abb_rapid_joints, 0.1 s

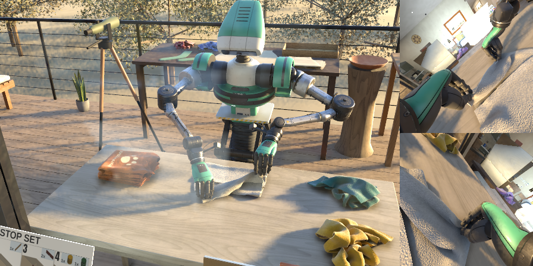R joints 90 20 -99 65 79 -33 11, 661 0 820, 8 6 -99, 77 63 10, 1, tips 14 37 125, 21 53 126, 3 51 125, -13 47 122, -27 49 109. L joints 53 66 -61 126 19 -52 63, 530 177 881, 35 -7 -93, -92 18 -36, 0, tips 14 -39 124, 22 -51 126, 3 -48 126, -12 -47 122, -27 -49 109. Torso joints 221. Base. Camera 1860 401 1733, -84 -30 -45, -32 95 -4
T_ROB_R: MoveAbsJ [89.6,20.5,-99.0,65.2,79.2,-33.1,11.2], vmax, fine, tool0;
T_ROB_R: g_MoveTo 0.6;
T_ROB_R: Set_thumb [14.4,36.5,124.7];
T_ROB_R: Set_index [21.2,53.4,126.2];
T_ROB_R: Set_middle [3.1,50.9,124.9];
T_ROB_R: Set_ring [-12.7,47.1,121.8];
T_ROB_R: Set_little [-27.3,48.7,109.0];
T_ROB_L: MoveAbsJ [52.8,66.4,-61.2,126.3,19.1,-51.9,63.1], vmax, fine, tool0;
T_ROB_L: g_MoveTo 0.0;
T_ROB_L: Set_thumb [14.3,-38.8,123.9];
T_ROB_L: Set_index [22.1,-51.4,126.0];
T_ROB_L: Set_middle [2.5,-48.4,125.6];
T_ROB_L: Set_ring [-12.1,-46.7,121.9];
T_ROB_L: Set_little [-27.3,-48.8,108.9];
Set_torso [220.8];
Set_base [0.0,0.0,0.0];

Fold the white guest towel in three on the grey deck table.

T_ROB_R: MoveAbsJ [90.2,21.5,-99.6,67.1,76.5,-32.9,14.9], vmax, fine, tool0;
T_ROB_R: g_MoveTo 0.0;
T_ROB_R: Set_thumb [21.0,77.7,102.0];
T_ROB_R: Set_index [19.0,29.5,114.3];
T_ROB_R: Set_middle [4.7,40.7,119.3];
T_ROB_R: Set_ring [-12.7,47.0,121.8];
T_ROB_R: Set_little [-27.2,48.6,109.0];
T_ROB_L: MoveAbsJ [53.0,66.3,-61.1,126.1,19.4,-51.9,62.8], vmax, fine, tool0;
T_ROB_L: Set_thumb [20.6,-76.7,102.9];
T_ROB_L: Set_index [17.9,-26.1,112.6];
T_ROB_L: Set_middle [5.5,-36.1,118.4];
T_ROB_L: Set_little [-27.3,-48.7,108.9];
